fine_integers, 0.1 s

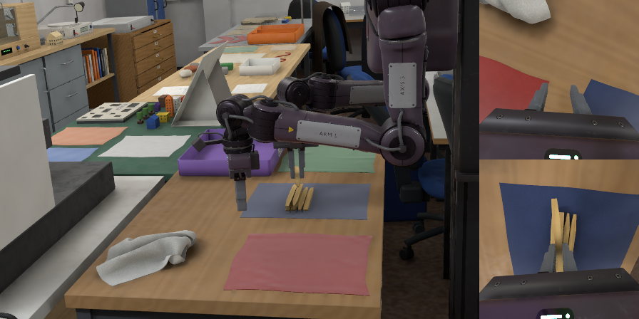R 318 -41 65, 0 0 -100, -99 -15 0, 11. L 418 179 71, 1 0 -100, 26 -97 1, 40. Base. Camera 94 1630 618, 21 -93 -29, -98 -20 -7
31776,-4125,6479,23762,-20526,-4,1109,41782,17930,7073,31114,4036,115,4009,0,0,0

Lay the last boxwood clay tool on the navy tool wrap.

30548,-2695,5914,22608,-21781,-15,862,41784,17932,7079,31112,4043,120,4009,-21,10,1
